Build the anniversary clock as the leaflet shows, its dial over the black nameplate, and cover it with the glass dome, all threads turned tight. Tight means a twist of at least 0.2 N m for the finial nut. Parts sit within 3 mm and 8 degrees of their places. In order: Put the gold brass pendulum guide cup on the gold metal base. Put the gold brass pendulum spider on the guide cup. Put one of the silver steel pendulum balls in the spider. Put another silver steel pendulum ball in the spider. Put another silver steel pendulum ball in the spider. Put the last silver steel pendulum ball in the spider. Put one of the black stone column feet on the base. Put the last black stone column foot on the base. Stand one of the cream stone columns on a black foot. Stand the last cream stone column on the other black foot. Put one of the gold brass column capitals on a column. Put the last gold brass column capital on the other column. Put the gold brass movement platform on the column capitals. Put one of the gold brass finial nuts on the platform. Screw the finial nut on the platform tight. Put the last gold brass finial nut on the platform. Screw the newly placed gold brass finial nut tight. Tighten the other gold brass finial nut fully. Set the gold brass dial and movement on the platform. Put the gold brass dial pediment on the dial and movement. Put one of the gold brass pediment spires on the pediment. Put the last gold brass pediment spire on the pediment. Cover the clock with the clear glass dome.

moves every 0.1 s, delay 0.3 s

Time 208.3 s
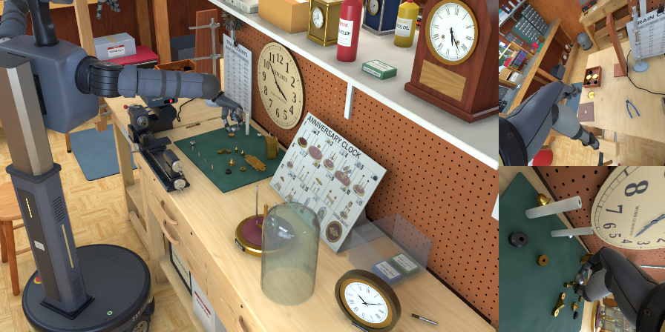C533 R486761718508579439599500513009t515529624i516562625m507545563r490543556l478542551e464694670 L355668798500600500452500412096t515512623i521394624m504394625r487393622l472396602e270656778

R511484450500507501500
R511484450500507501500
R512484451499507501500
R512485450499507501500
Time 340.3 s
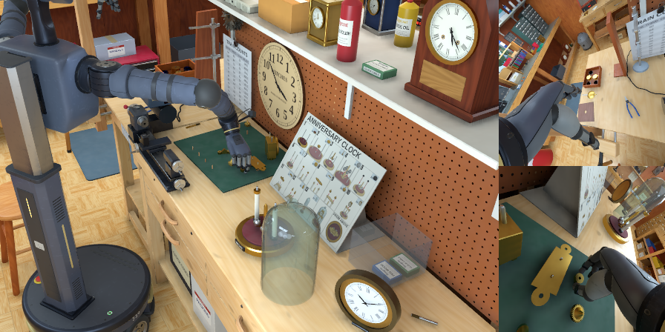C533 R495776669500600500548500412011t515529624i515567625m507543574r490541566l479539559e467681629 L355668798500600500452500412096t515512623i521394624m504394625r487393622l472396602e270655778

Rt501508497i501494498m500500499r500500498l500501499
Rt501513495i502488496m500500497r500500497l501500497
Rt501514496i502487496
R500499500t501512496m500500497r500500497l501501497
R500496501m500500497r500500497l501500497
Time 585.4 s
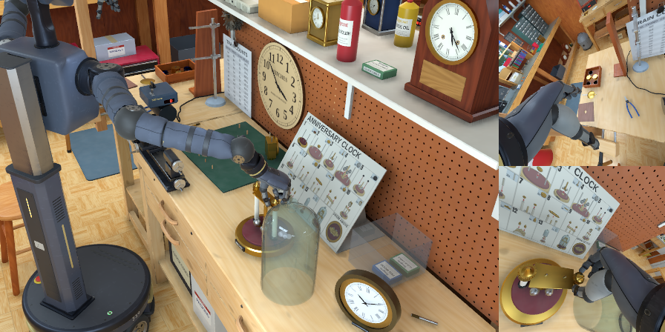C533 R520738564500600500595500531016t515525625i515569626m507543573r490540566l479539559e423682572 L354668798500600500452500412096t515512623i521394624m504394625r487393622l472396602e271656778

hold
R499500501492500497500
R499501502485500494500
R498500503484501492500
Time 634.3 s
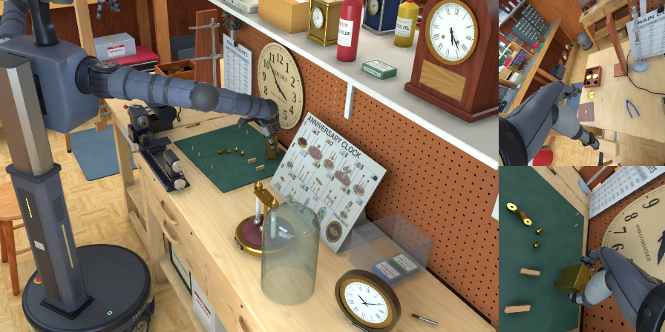C533 R521763695525597504483501599054t515512624i524581626m506581626r490540566l479539560e465681621 L354668798500600500452500412096t515512623i521394624m504394625r487393622l472396602e270656778

Rt503535492i498483497m499483496r500500497
R500499500t503535491i498481497m500481495r500500497l501501497
R500496500r500500497
R500492500501500500500r500500497l500500498
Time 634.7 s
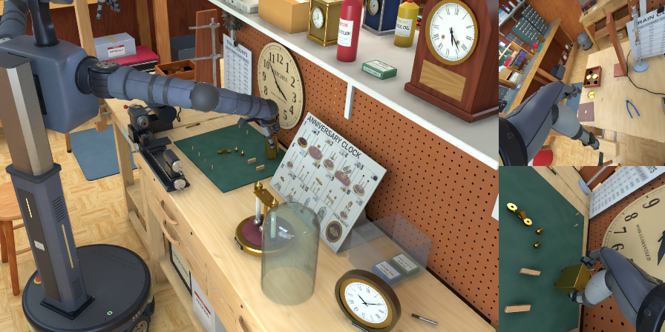C533 R521763695525597504483501599050t515514624i524580625m506580625r490540564l479539558e465681621 L354668798500600500452500412096t515512623i521394624m504394625r487393622l472396602e270656778

R500487501r500500497l500500498
R499484500
R499482500m499482495r500501497l500501498
R499486500
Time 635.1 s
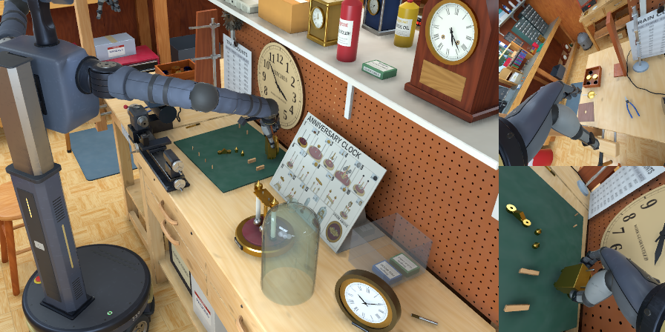C533 R522761695525597504483500599050t515514625i523579626m507579625r490540560l479540555e465681621 L355668798500600500452500412096t515512623i521394624m504394625r487393622l472396602e270656778

Rt502535490l500501498
hold
Rr499501499l500501498
hold
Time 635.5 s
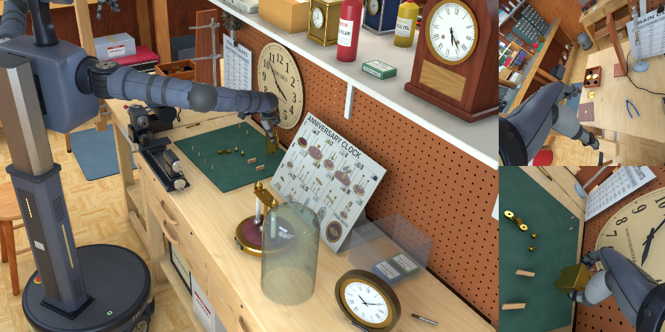C533 R521755695525597505483500599050t515514625i523579626m506579625r490541557l478541553e464680618 L355668798500600500452500412096t515512623i521394624m504394625r487393622l472396602e270656778

R499495500
R499488500t501535491r500502499
R499485500
R499485500
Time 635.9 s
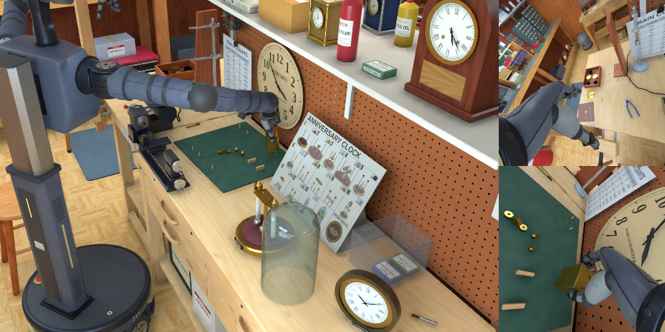C533 R522756695525597504483500599050t515514624i523579626m506579625r490542556l478542551e464680618 L355668798500600500452500412096t515512623i521394624m504394625r487393622l472396602e270656778

R499484499
R500480497500502500500
R499481495500504500500
R499485493500505500500
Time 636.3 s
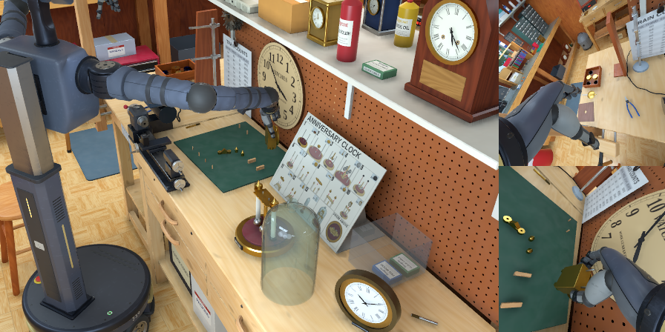C533 R521750695525597505483500599050t515514624i523579626m506579625r490543556l478542551e464679617 L355668798500600500452500412096t515512623i521394624m504394625r487393622l472396602e270656778

R499490492500505500500
R499492492500505500500
R498493490500507500500
R498491486500510500500
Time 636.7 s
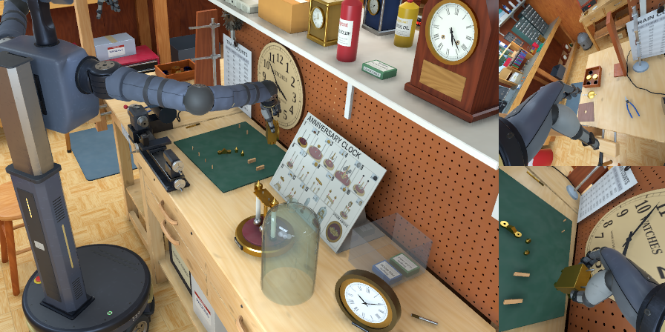C533 R521743693526597503489500599050t515514624i523579626m506579625r490543556l478542550e462679613 L355668798500600500452500412096t515512623i521394624m504394625r487393622l472396602e270656778

R498489481500513500500e489505481
R497487476500516500500e485508477
R497486474500518500500e484507476
R498487474500518500500e485505479
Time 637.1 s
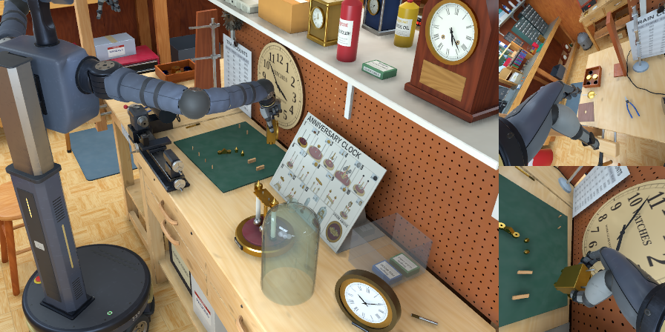C533 R521740687526597499502500600050t515514624i523579626m506579625r490543556l478542550e459679607 L355668798500600500452500412096t515512623i521394624m504394625r487393622l472396602e270656778

R498487474500518500500e485503480
R498487474500519500500e485504482
R498487474500519500500
R498487474500518500500
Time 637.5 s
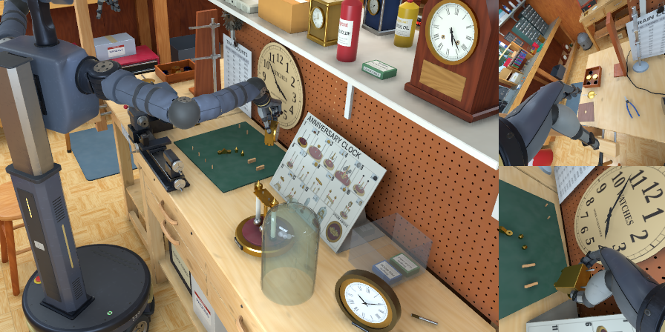C533 R520735676525597493528500596050t515514624i523579626m506579625r490543556l478542550e453682597 L355668798500600500452500412096t515512623i521394624m504394625r487393622l472396602e270656778

R497488473500518500500
R497488474500518500500
R498489474500519501500
R498489474500519501500
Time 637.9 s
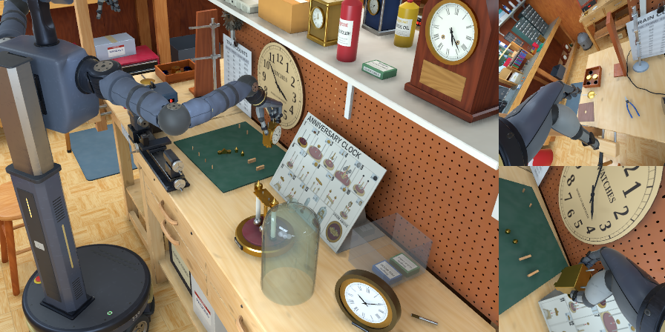C533 R519730663521597486554500584050t515514624i523579626m506579625r490543556l478542550e446683590 L355668798500600500452500412096t515512623i521394624m504394625r487393622l472396602e270656778

R498489473499518500500e491505493
R498489474499518500500
R499490474500518500500
R498490473500518500500
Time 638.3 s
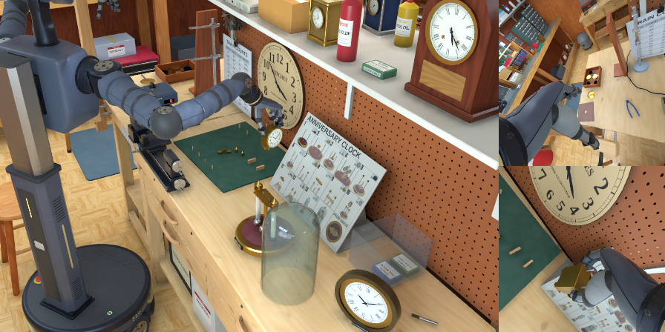C533 R519726651516597481576500565050t515514624i523579626m506579625r490543556l478542550e441684585 L355668798500600500452500412096t515512623i521394624m504394625r487393622l472396602e270656778

R498490473500519500500
R498490473499519500500
R498491473499518500500
R499491474500518500500
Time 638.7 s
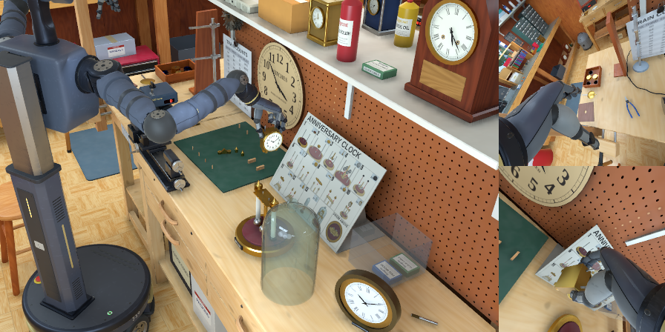C533 R518721638509597478593500538050t515514624i523579626m506579625r490543556l478542550e436685581 L355668798500600500452500412096t515512623i521394624m504394625r487393622l472396602e270655778

R499492474500518500500e497503498
R498492473499518500500
R498492473499519500500
R498492473500519500500
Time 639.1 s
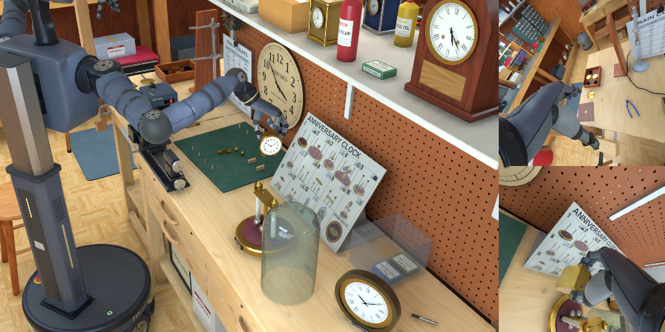C533 R517718627504597476599500514050t515514624i523579626m506579625r490543556l478542550e434684580 L355668798500600500452500412096t515512623i521394624m504394625r487393622l472396602e270655778

R498492473500518500500
R499493473500518500500
R499493473500518500500
R498494473499518501500
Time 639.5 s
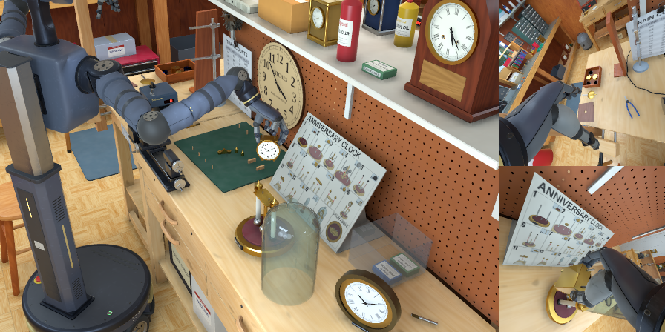C533 R516716615496597476599500485050t515514624i523579626m506579625r490543556l478542550e433685579 L355668798500600500452500412096t515512623i521394624m504394625r487393622l472396602e270656778

R498494473499518501500e503500502
R498494473500519500500
R498494473500519499500
R498494473499518500500
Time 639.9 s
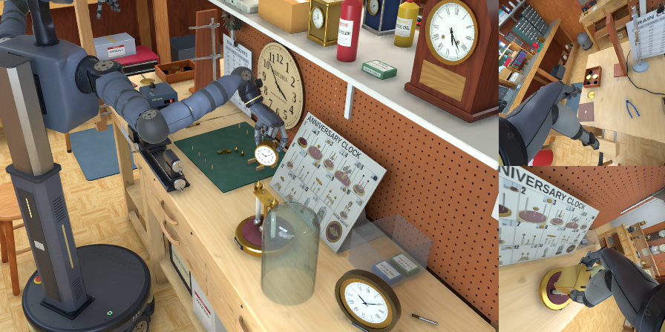C533 R515713603489597478591501458050t515514624i523579626m506579625r490543556l478542550e433683578 L355668798500600500452500412096t515512623i521394624m504394625r487393622l472396602e270656778

R499494473499518500500
R499495473500518500500t501535491i499482497m500482495
R498496475500517500500
R498496478499515500500
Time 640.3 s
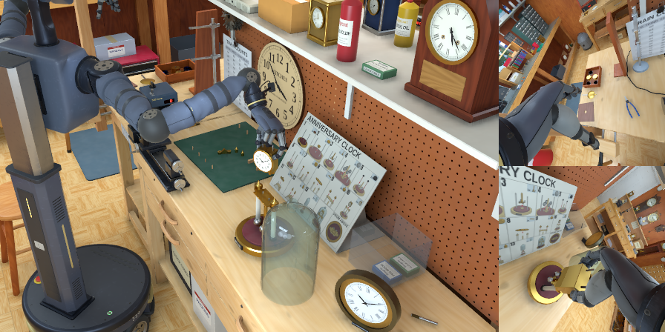C533 R515711589483597483573500431050t515514624i523579626m506579625r490543556l478542550e434683579 L355668798500600500452500412096t515512623i521394624m504394625r487393622l472396602e270656778

R498497482499512500500
R498497487500508500500
R499498491500506500500
R499500493500506500500
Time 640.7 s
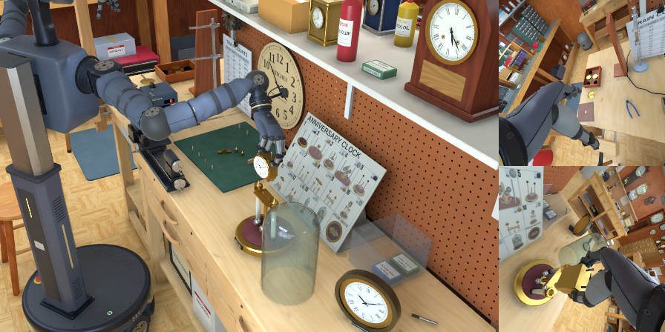C533 R514710579479597487555500417050t513514624i524579626m507579625r490543556l478542550e435682580 L355668797500600500452500412096t515512623i521394624m504394625r487393622l472396602e270656778

R499505494499505500500
R499511494499503500500
R499514496500502500500
R499512498
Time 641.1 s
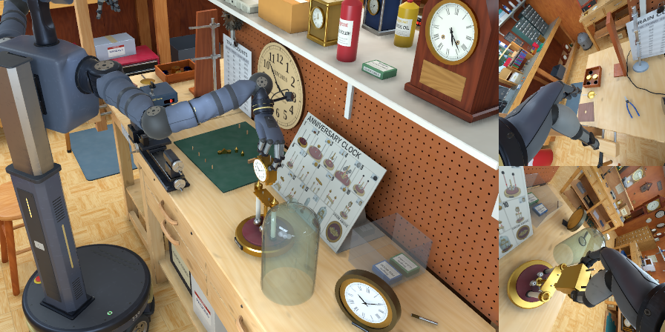C533 R514711576478597489548501412050t513514624i524579626m507579625r490543556l478542550e436681581 L355668798500600500452500412096t515512623i521394624m504394625r487393622l472396602e270656778

R500511500e499507500
R500512501t504535491
R500509501
hold
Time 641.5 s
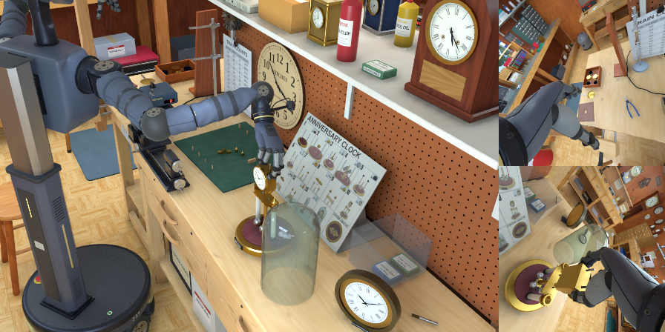C533 R514718574478597489546500411050t513514624i524579626m507579625r490543556l478542550e435683580 L355668797500600500452500412096t515512623i521394624m504394625r487393622l472396602e270656778

R499499500
hold
hold
hold
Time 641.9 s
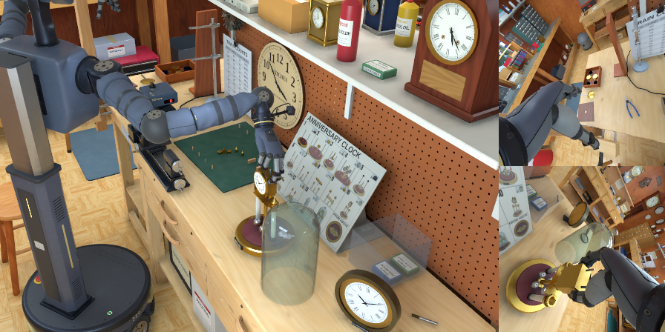C533 R514721574478597489546500411050t514514624i524579626m507579625r490543556l478542550e435684580 L355668798500600500452500412096t515512623i521394624m504394625r487393622l472396602e270656778

hold
R499498501
R498498501
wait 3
R500499500500501500500
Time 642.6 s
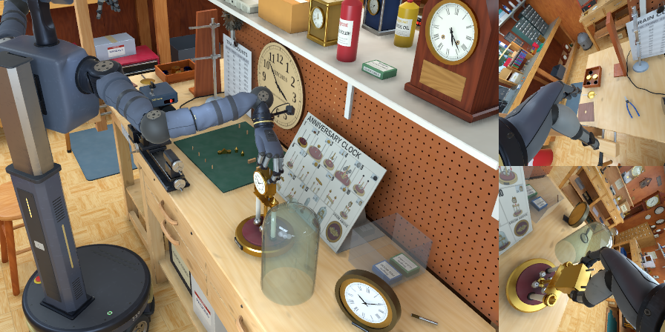C533 R513721575478597489546500411050t514514624i524579626m507579625r490543556l478542550e435684580 L355668798500600500452500412096t515512623i521394624m504394625r487393622l472396602e270656778

R500501500
R499502500500501500500
R499502501
R499501501
R499501500
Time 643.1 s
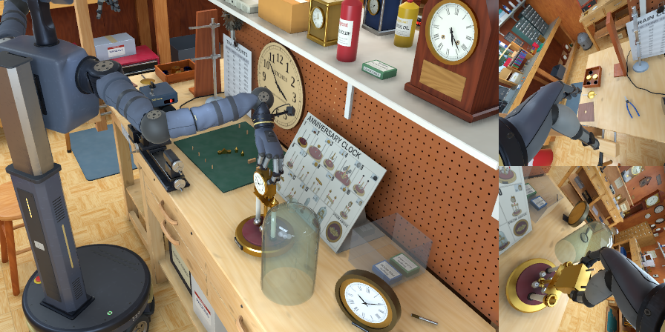C533 R514722575478597489545500411050t514514624i524579626m507579625r490543556l478542550e435684580 L355668798500600500452500412096t515512623i521394624m504394625r487393622l472396602e270656778

R499502500
R500503500
hold
hold
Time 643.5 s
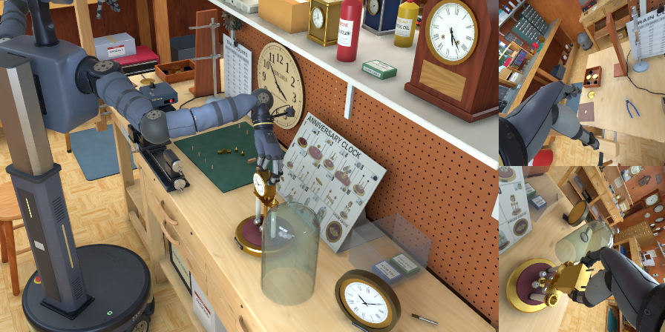C533 R513722575478597489545500411050t514514624i524579626m507579625r490543556l478542550e435685580 L354668798500600500452500412096t515512623i521394624m504394625r487393622l472396602e270656778

R500500499
Rt504535490
hold
R500500500
hold
